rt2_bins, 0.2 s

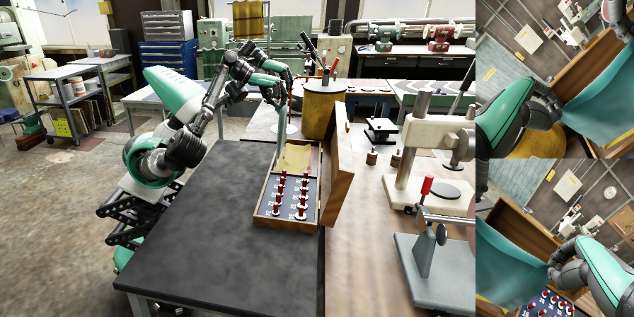R 590 -111 272, 36 -4 -93, 93 -1 36, 0, tips 17 43 122, 23 57 124, 6 55 124, -10 43 56, -22 42 51. L 610 87 271, 35 -4 -94, -90 27 -35, 0, tips 16 -43 123, 23 -56 125, 6 -54 124, -10 -43 56, -22 -42 51. Base. Camera 624 -1121 606, -16 87 -47, 99 16 -3

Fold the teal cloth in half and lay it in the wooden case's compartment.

0 131 129 119 127 131 132 254 128 128 128 128 128 128 128 128 128 128 128 128 128 128 128 131 128 120 126 131 135 255 128 128 128 128 128 128 128 128 128 128 128 128 128 128 128 128 128 128
